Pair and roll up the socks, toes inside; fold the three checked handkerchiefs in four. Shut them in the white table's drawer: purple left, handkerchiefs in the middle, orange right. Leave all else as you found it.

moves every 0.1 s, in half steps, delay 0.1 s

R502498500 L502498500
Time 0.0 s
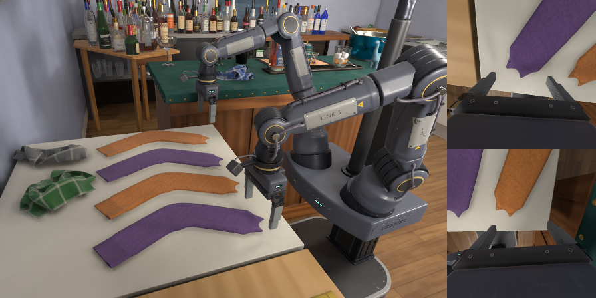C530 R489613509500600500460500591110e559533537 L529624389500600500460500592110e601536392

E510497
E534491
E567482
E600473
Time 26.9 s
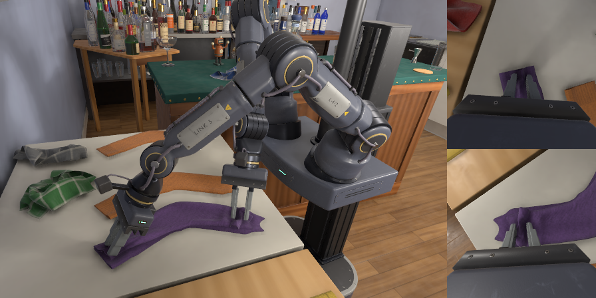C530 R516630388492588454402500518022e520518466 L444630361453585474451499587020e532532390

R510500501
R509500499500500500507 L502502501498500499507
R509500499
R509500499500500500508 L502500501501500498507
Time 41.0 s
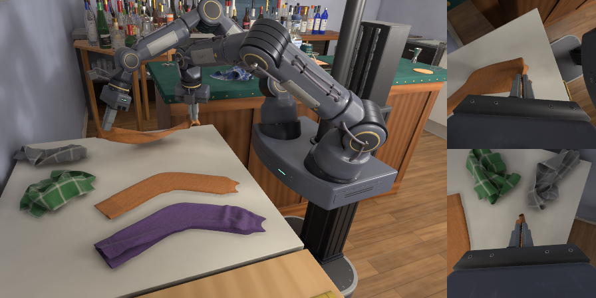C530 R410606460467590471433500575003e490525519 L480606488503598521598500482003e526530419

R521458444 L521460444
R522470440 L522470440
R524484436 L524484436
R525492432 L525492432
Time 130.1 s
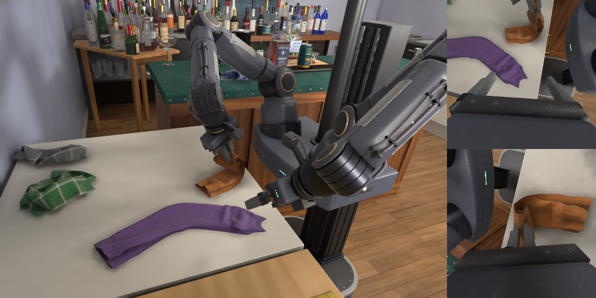C530 R511616439531590531436544437008e487533493 L531607382467574559587500549110e605512371

hold
hold
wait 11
R499502502503500497500
R498508499506500494500
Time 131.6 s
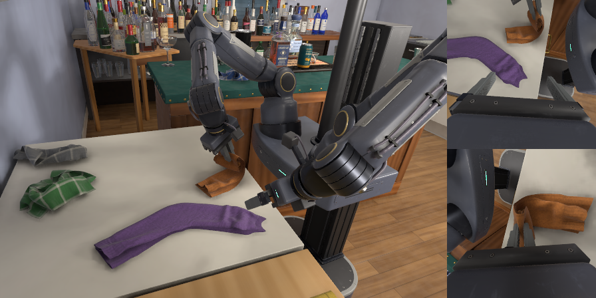C530 R511617439532589532437545437008e486534493 L532607382467574559587500549110e605512371

R496514499510500489500
R495516496513500487500
R495516496513500487500
R495516496513500487500
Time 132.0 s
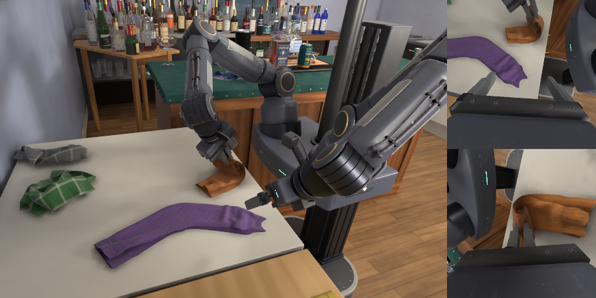C530 R510620438538584538440554441008e484539489 L531607382467574559587500549110e605512371

R493516496513500487500
R492514493513500487500
R491514490512500489500
R490512492512500489500
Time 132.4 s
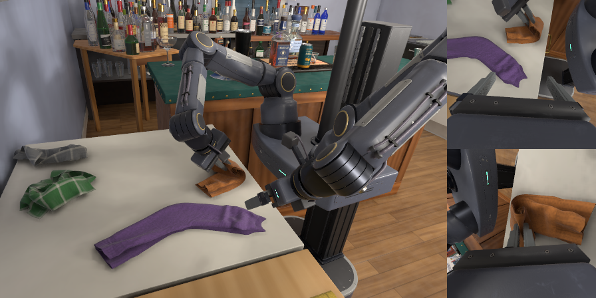C530 R508624436547575546446566447008e483549481 L531607382467574559587500549110e605512371

R493510496510500491500
R497506497
R498502499501500498500
hold
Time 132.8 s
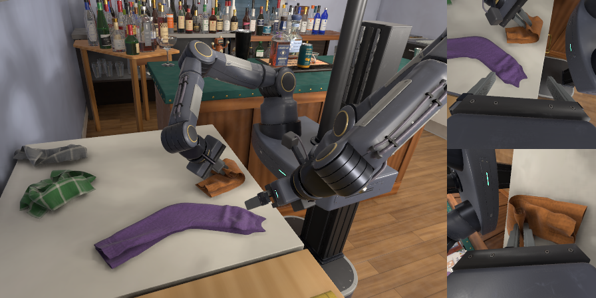C530 R506625435550571549449570450008e483553478 L531607382467574559587500549110e605512371

hold
hold
R504496499
R509494499500502500500
R512494496500504500500
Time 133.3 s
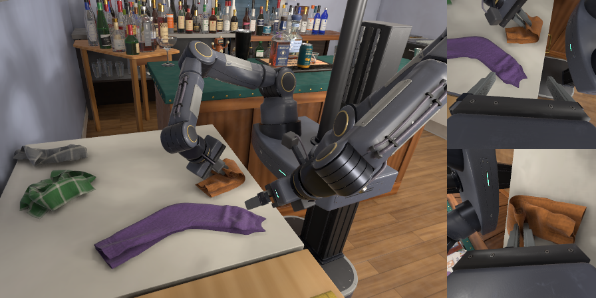C530 R507625435550571549449570450008e483553478 L531607382467574559587500549110e605512371

R515496494500506500500
R513500492500508500500
R511504491500508500500
R507506492
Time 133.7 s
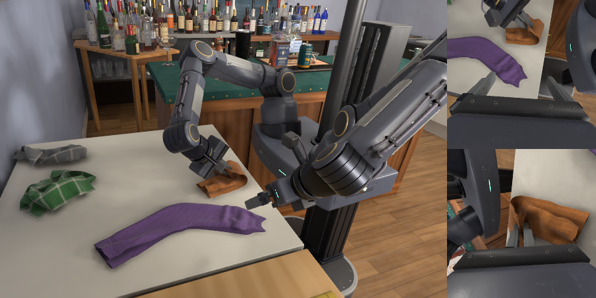C530 R510625433553571547447570453008e483553478 L531607382467574559587500549110e605512371

R504506495500502500500
hold
hold
hold
R503494503500500500514
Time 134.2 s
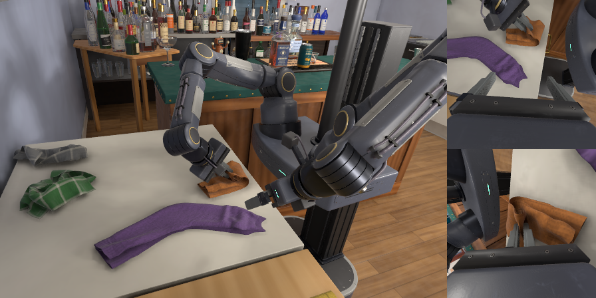C530 R510626432553571546446570454008e483553477 L531607382467574559587500549110e605512371

R503490503500500500524
R505488504
R504488506501500498525
R503488505
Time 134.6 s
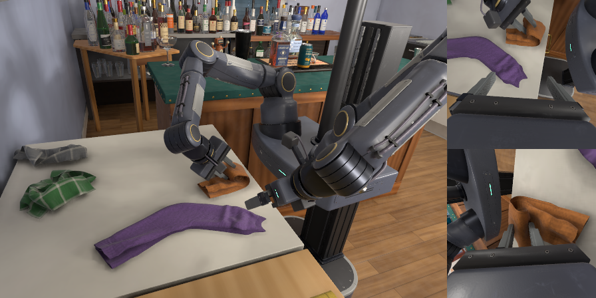C530 R511624432553571546446571454041e483552477 L531607382467574559587500549110e605512371

R503488503500500500511
R503490503
R503490503
hold
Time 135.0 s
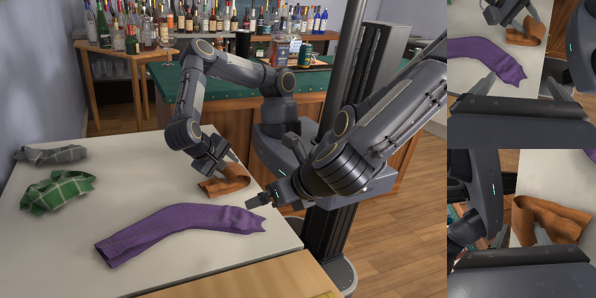C530 R511622432553571547446571454052e484551478 L531607382467574559587500549110e605512371

R501496503
hold
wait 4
R496496499497500501500
R491492495497500503503
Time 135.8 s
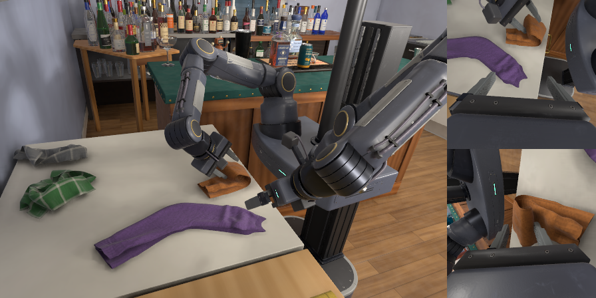C530 R511621432553571546446570453052e484550478 L531607382467574559587500549110e605512371

R487486489497500503500
R487480489496500505505
R490472492490500511500
R494466498484500518500
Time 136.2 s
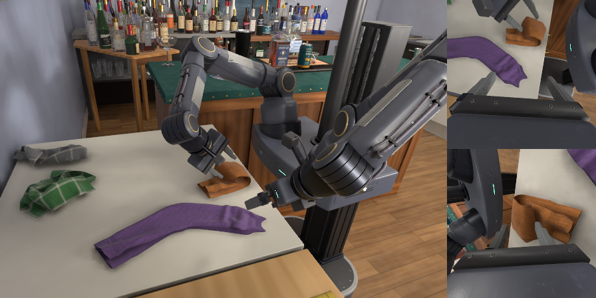C530 R508617430549576543443565450057e485547479 L531608382467574559587500549110e605512371

R498468499480500521500
R498472499479500525500e509452537
R501480503479500525500
R504490506479502525504
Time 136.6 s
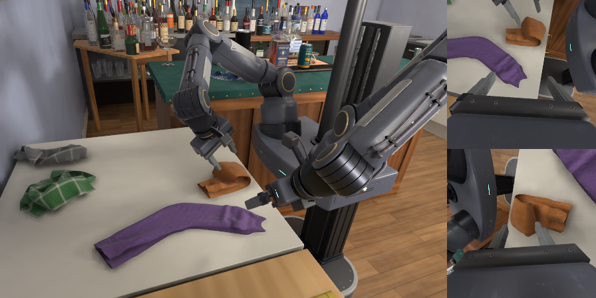C530 R507611429535589531433546442057e487536486 L531607382467574559587500549110e605512371

R508498509479500525500
R509498510477500524506
R511498510477500524500
R511498512479500525500
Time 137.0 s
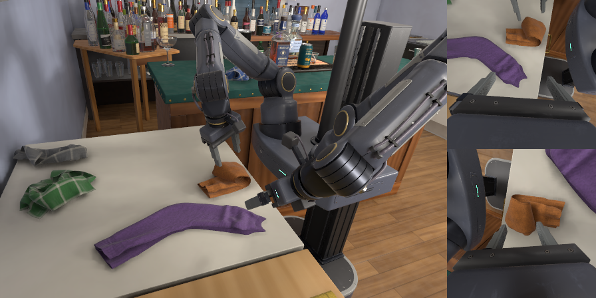C530 R509611431518597515427524436063e491526495 L531607382467574559587500549110e605512371

R511498512478500527500
R511500512479500525500
R511504512479500525500
R511508510477500526504
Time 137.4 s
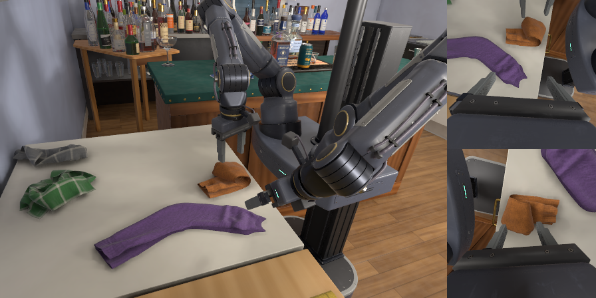C530 R511612433499600500424499435063e498517502 L531607382467574559587500549110e605512371

R511510510477500526500
R513510513479500525505
R511508512484500518500
R508506507487500513500
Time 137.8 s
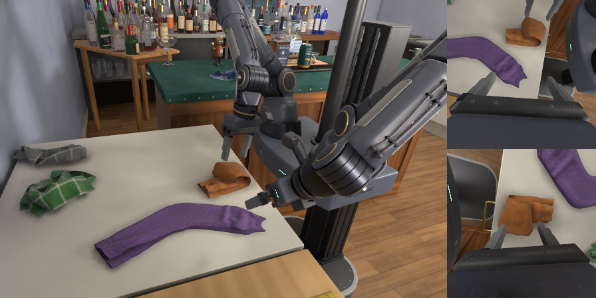C530 R514614435483597486426478436068e504512504 L532607382467574559587500549110e605512371

R503504505
hold
hold
hold
hold
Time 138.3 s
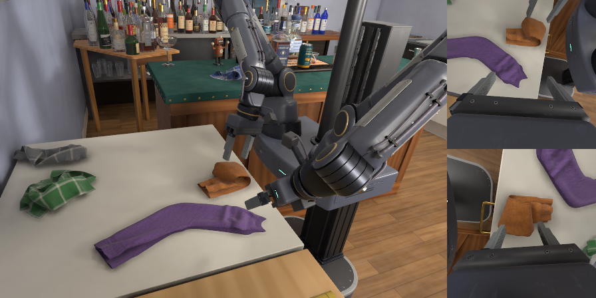C530 R514614435479596482427472437068e507510504 L531607382467574559587500549110e605512371

R506506506499500504504
R513512513496500505512
R520520517493500508500e506498487
R520526517490500509506e508498482
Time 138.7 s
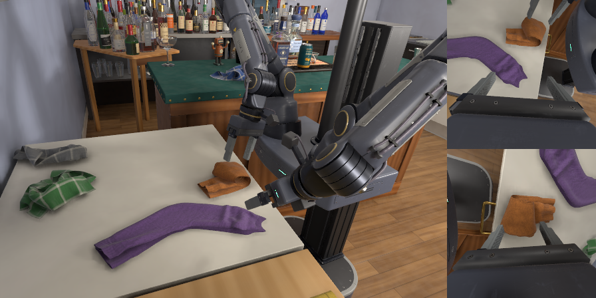C530 R516617437476595480428468438080e508509503 L532607382467574559587500549110e605512371

R515528513493500508500
R508524509496500505500
R501522503497500503500
R498520499
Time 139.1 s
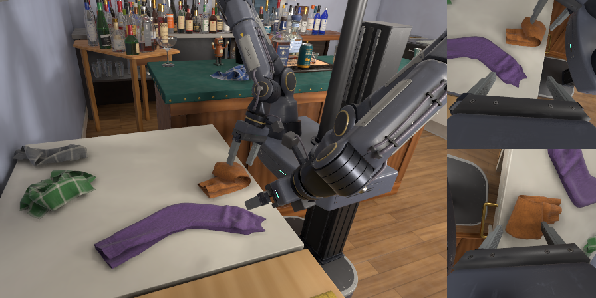C530 R518623439472593476430463440083e508510498 L531607382467574559587500549110e605512371

R496518499
R493514496500500500497
R493510496
R495506496
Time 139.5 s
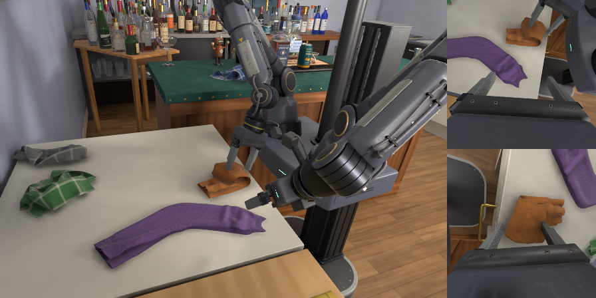C530 R517626438471593476430463440083e507512495 L531607382467574559587500549110e605512371

R498502499
hold
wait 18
R498500499500500500489
R496502499500500500477
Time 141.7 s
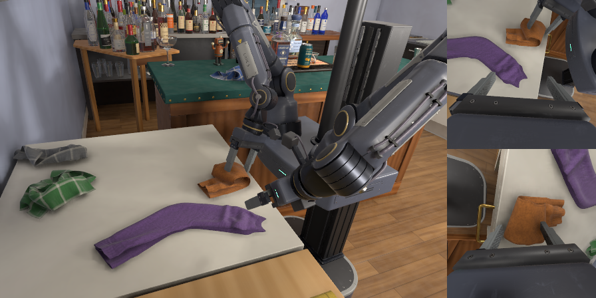C530 R516627437471593476430463440080e506512494 L531607382467574559587500549110e605512371

R496504499
R497504497500500500490
R497502497500500500490
R496502499500500500490
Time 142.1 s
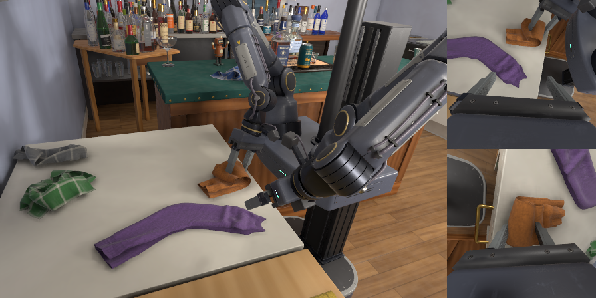C530 R515628436472593476430463439057e505513493 L531607382467574559587500549110e605512371

R496502499498500499490
R494504498497500501490
R494504498499500502490
R496504499500500500490
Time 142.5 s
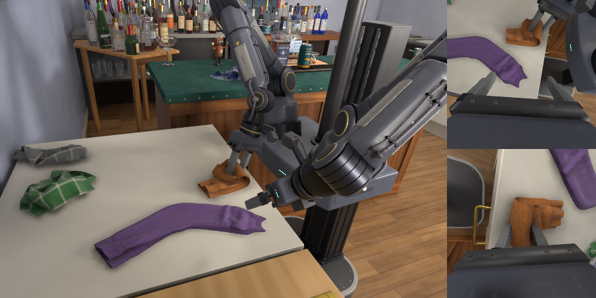C530 R514628435472593475430462440040e505514493 L531607382467574559587500549110e605512371

R496504499500500500490
R496504499500500500490
R496504499500500500490
R496504499500500500490
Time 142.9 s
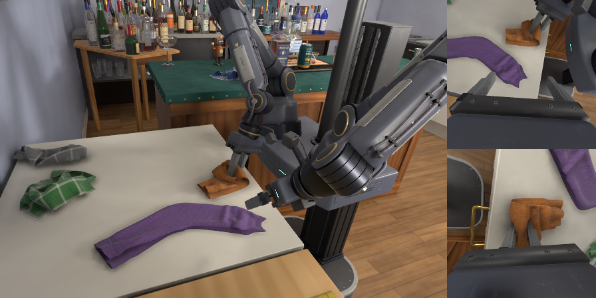C530 R513629435471593475430462439021e504514492 L532607382467574559587500549110e605512371

R498504499500500500490
R499504502500500500492
R499504502501500498493
R501504503501500498493
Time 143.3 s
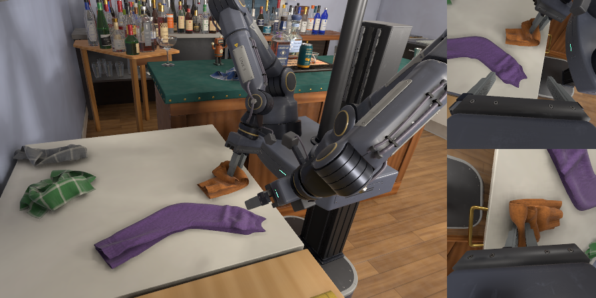C530 R513629434471592475430462439013e504515492 L532607382467574559587500549110e605512371

R501504503500500500493
R501504503500500500493
hold
hold
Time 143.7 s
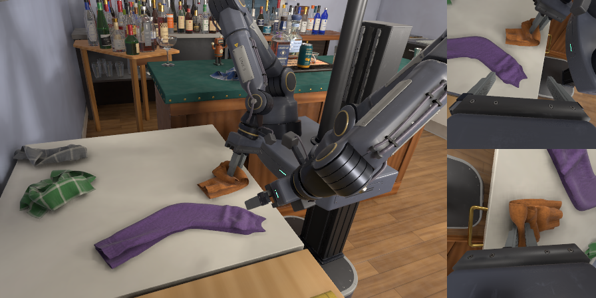C530 R513629434471592475430462439013e504515492 L531607382467574559587500549110e605512371

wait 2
R499494502504502495500
R497482501507502492500
R494470500510500491500
R492460499510500489500
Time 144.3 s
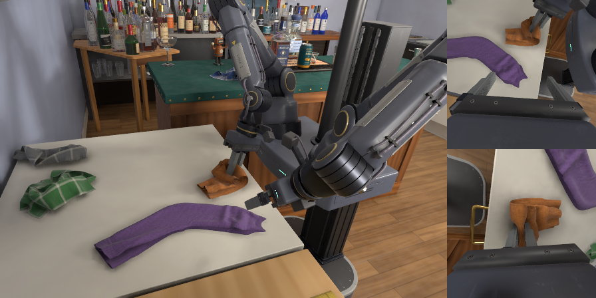C530 R512627434474594478429466439013e504514494 L531608382467574559587500549110e605512371

R490454499511500485500
R487452500511500485500
R481448506511502487500
R475448513508502490500
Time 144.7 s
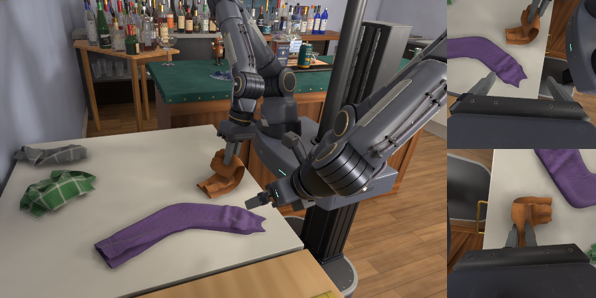C530 R509615434485598487425480436013e503513504 L531607382467574559587500549110e605512371

R468448519507504492500
R466452526507504492500
R463456534506504494500
R462464538506504494500
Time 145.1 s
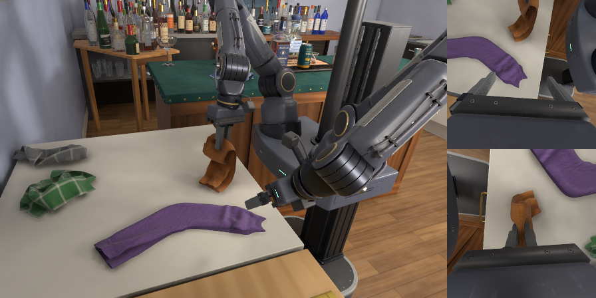C530 R501605439490599492423487438012e504511513 L531607382467574559587500549110e605512371

R463474547507504492500
R467484554505506491500
R471492562504508495500
R473496567503508497500
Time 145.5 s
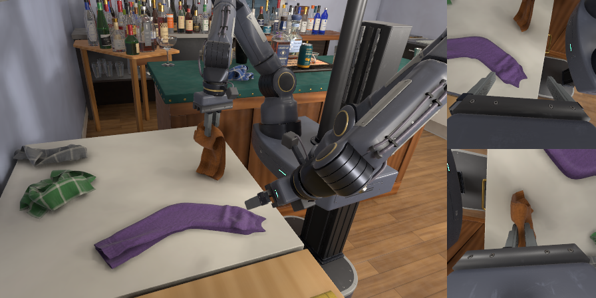C530 R494601448495600495420493440012e505510521 L531607382467574559587500549110e605512371

R473498567503508499500
R473500567503508499500e520496542
R474500565501508496500
R473500567501508496500
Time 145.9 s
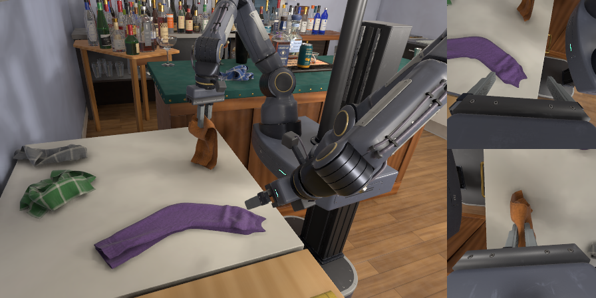C530 R487601464496600497417495445012e512508533 L531607382467574559587500549110e605512371

R471500566503506499500
R472500564503506499500
R473500567503508497500
R473500569503508497500
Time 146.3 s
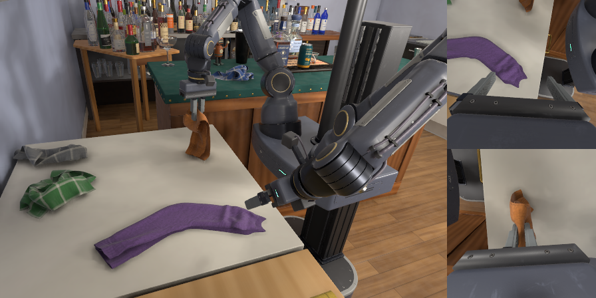C530 R482601476497600498415497448012e516507538 L531607382467574559587500549110e605512371

R474500565501508498500
R474500565501510498500
R474500565503510497500
R475500563503508497500
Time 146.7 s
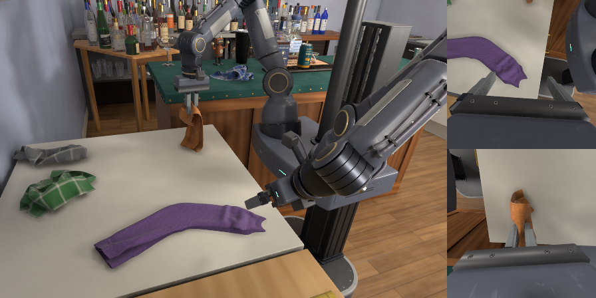C530 R475601492499600499411499454012e523505542 L531607382467574559587500549110e605512371

R482502555503506497500
R490504543504504495500
R495510540504502495500
R500514538502500494500
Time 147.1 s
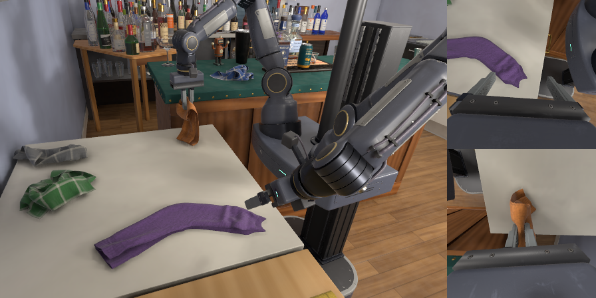C530 R472602501502600501410502456012e524505544 L531607382467574559587500549110e605512371

R507518536503500492500
R511520529505502491500
R517522525505502491500
R523524520506500489500
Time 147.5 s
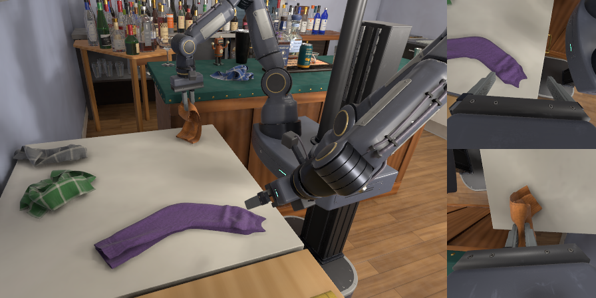C530 R474607509508600504410509457012e523506545 L531607382467574559587500549110e605512371

R526524517506500489500
R525522515505502491500
R525522515506502489500
R525522513506500487500
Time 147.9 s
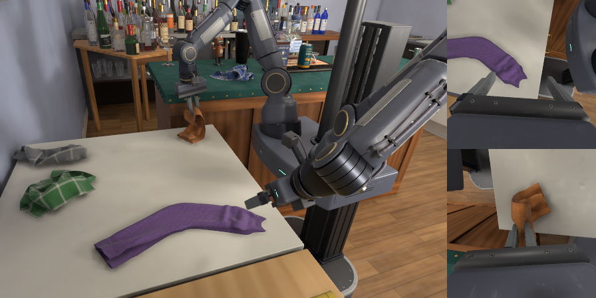C530 R479612512515599507411517457012e520508545 L531607382467574559587500549110e605512371

R523522512508500484500
R521522511508500484500
R518518508507500485500
R513510506505500491500
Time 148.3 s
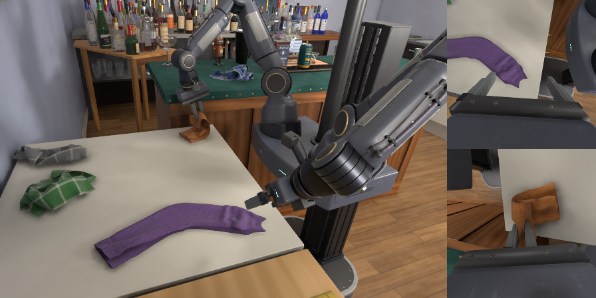C530 R483617514526596512414529458012e514511546 L531607382467574559587500549110e605512371

R507504504
hold
hold
R502498501501500498500
hold
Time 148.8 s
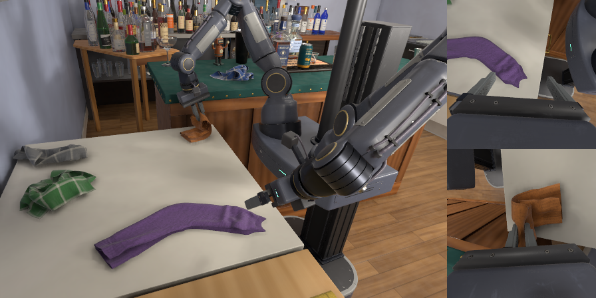C530 R484618515527595513414530458012e513511546 L531607382467574559587500549110e605512371

hold
hold
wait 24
R503500497504498495500
R503502491506496489500
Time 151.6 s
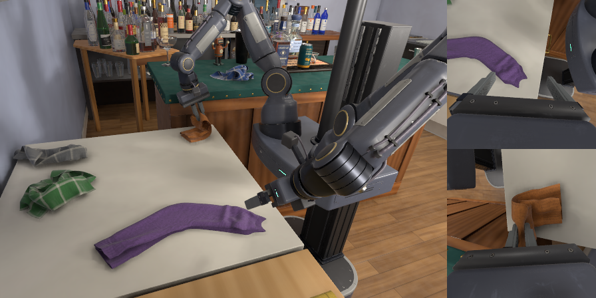C530 R484618514529595514415532458012e512512545 L531607382467574559587500549110e605512371

R503504484510494482500e453528495
R504504480511492479500
R501504479512492477500
R498504480515492475500
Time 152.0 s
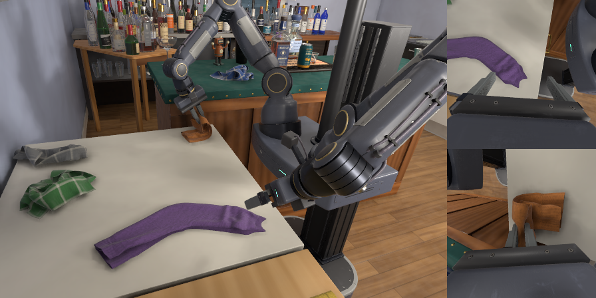C530 R484619511539589522422545457012e505517544 L531607382467574559587500549110e605512371

R495506484514492477500
R492508485513494479500
R492508487513496479500
R490508486513496479500
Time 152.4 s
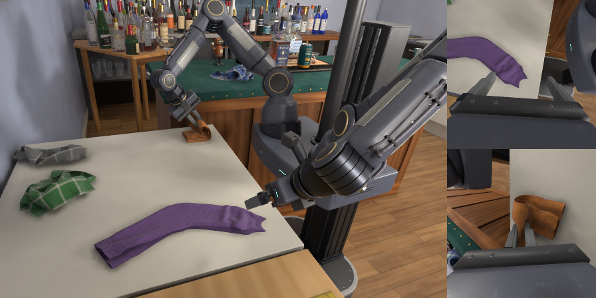C530 R482621506553578534434563459012e490528536 L531607382467574559587500549110e605512371

R490510486511496480500
R489512488510496482500
R491512490510498484500
R491512490509498486500
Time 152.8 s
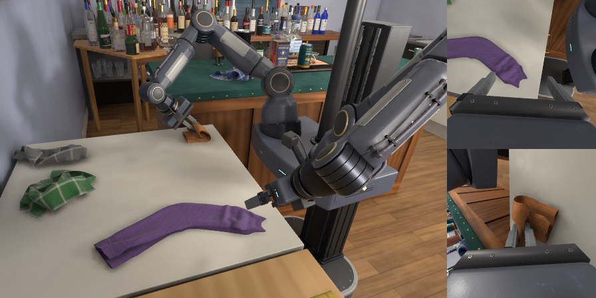C530 R480623504562567541444574463012e482537529 L531607382467574559587500549110e605512371

R492510493508498488500
R496508494507498492500
R499504497
R500502500500500500500
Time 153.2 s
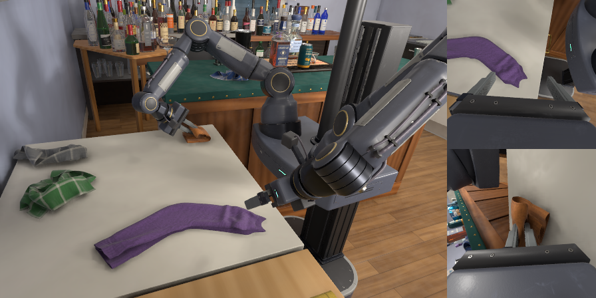C530 R478625502565561544449579466012e479542525 L531607382467574559587500549110e605512371

R501500503
hold
hold
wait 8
R509496499500506500500
